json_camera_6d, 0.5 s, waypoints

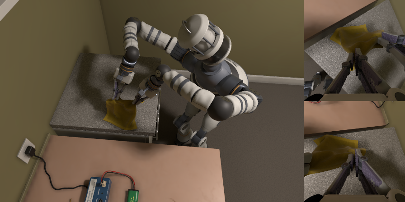R -178 -26 1034, -38 81 45, -91 -42 0, 4. L -70 2 1016, -51 52 69, -67 -74 6, 3. Camera 937, 1 -59 -81
{"right": {"position": [-0.178, -0.026, 1.034], "rotation": [-0.191, 0.403, -0.895, -0.906, -0.424, 0.003], "gripper": 0.004}, "left": {"position": [-0.070, 0.002, 1.016], "rotation": [-0.541, 0.426, -0.725, -0.669, -0.740, 0.064], "gripper": 0.003}}

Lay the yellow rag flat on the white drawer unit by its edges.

{"right": {"position": [-0.164, -0.048, 1.123], "rotation": [-0.233, 0.529, -0.816, -0.916, -0.402, 0.000], "gripper": 0.000}, "left": {"position": [-0.056, -0.022, 1.105], "rotation": [-0.550, 0.454, -0.702, -0.655, -0.755, 0.025], "gripper": 0.000}}
